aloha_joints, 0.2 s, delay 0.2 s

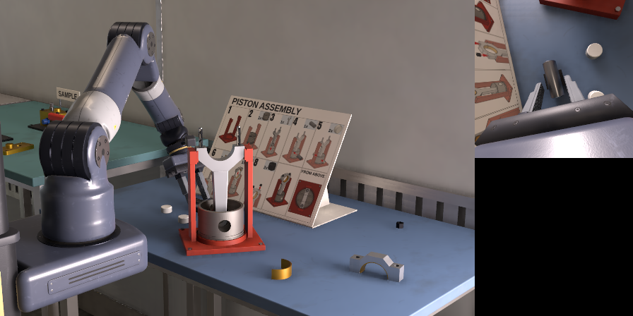R joints -31 66 61 -27 71 133, 551 182 33, 0 -50 -87, -100 -1 0, 44. Torso joints 523. Base. Camera -734 -1214 624, 69 68 -25, 70 -72 0
[-0.537, 1.148, 1.070, -0.468, 1.241, 2.328, 0.40, 0.523, 0.000, 0.000, 0.000]

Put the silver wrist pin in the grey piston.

[-0.537, 1.169, 1.065, -0.471, 1.225, 2.335, 0.40, 0.523, 0.000, 0.000, 0.000]
